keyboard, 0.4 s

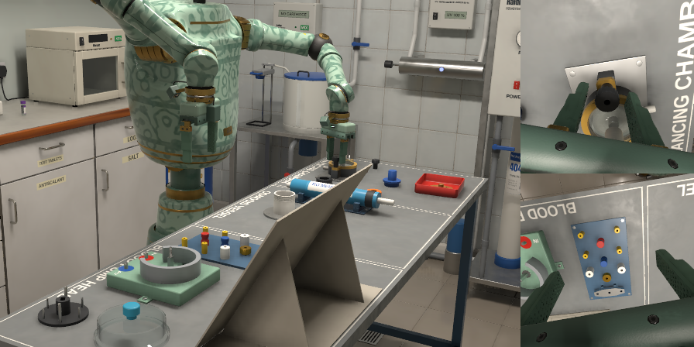R -131 377 1586, 0 100 0, 40 0 92, 110. L 259 530 2192, 0 100 0, -63 0 77, 44. Base. Camera 601, 1 26 97, 100 -3 0

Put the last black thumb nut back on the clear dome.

L> d2 r24 w3 q19
